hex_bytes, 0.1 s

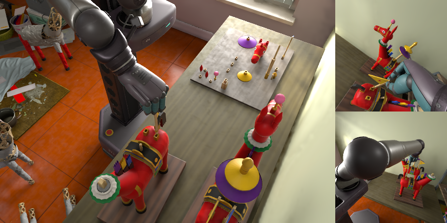R -31 551 404, 6 100 -4, 85 -7 -51, 0, tips 15 36 124, 17 52 126, 6 44 67, -10 41 60, -22 41 54. Base. Camera 1672, 0 81 58, 100 0 0

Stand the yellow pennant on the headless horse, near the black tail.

7FB7FD8228057EC80FFFF800800800800800800800800800800800800800800800800800800
